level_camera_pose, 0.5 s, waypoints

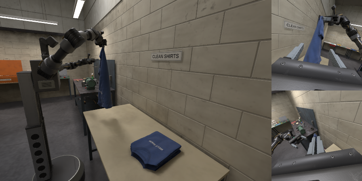R -351 -138 1397, -2 30 95, 100 0 2, 4. L -501 3 1538, 77 -13 -62, -63 -1 -78, 86. Base. Camera 722, 0 24 97, 100 -2 0
R412466599498530595600500502004 L375501634577487438437499422086 B500500500

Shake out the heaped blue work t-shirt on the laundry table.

R412465599498530595600501502006 L379490620586500449449500414059
